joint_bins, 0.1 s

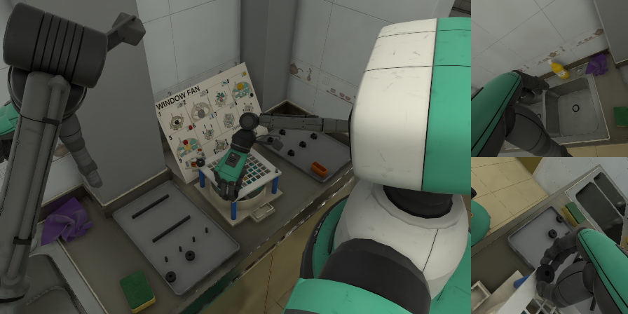R joints 19 53 -29 92 90 -73 -75, 404 -257 909, 0 1 -100, 5 100 1, 20, tips 15 28 124, 24 64 125, 6 64 125, -10 40 64, -21 39 58. L joints 95 44 -46 110 73 -115 53, 424 172 1387, 0 0 -100, -100 0 0, 96, tips 15 12 123, 21 -106 124, 4 -106 125, -13 -107 122, -28 -104 102. Torso joints 393. Base. Camera 59 357 1719, 35 -64 -69, -87 -49 1

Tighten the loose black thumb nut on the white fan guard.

112 136 133 145 108 156 177 14 129 129 128 128 128 128 128 128 128 128 128 127 128 128 127 128 128 128 128 128 128 128 255 128 128 128 128 128 128 128 128 128 128 128 128 128 128 128 128 128 128 128
